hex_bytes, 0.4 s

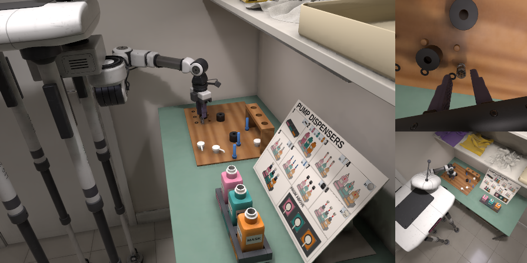R -22 640 1224, -1 100 0, 52 0 -85, 32. Base. Camera 703, -3 52 86, 100 6 0

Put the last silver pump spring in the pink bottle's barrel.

8008008C0800800800B60800800800
